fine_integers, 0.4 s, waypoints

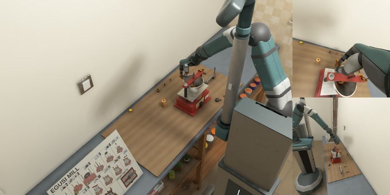R 118 560 272, -20 2 -98, 40 91 -6, 3, tips 16 33 124, 15 61 126, 6 40 64. Base. Camera -890 -193 1378, 48 52 -71, 67 -74 -8
11774,55966,27232,-6171,-28761,283,315,1555,3257,12426,1541,6098,12554,559,4047,6380,0,0,0

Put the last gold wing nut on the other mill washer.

11062,53067,26050,-6158,-28715,366,0,1619,3761,12309,1592,5638,12431,496,4044,6444,2,0,-4
